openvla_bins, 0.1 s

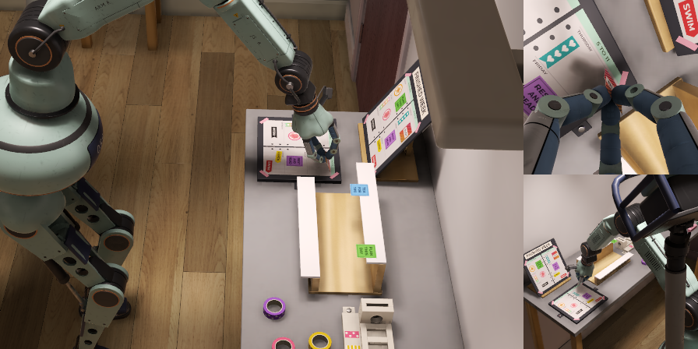R 146 -47 2048, 31 69 66, 48 48 -73, 1, tips 0 -8 147, 8 5 147, -7 4 147. Base. Camera 1467, 4 -71 -70

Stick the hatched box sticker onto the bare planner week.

124 131 133 129 118 138 0 128 128 128 128 128 128 128 128 128 128 128 128
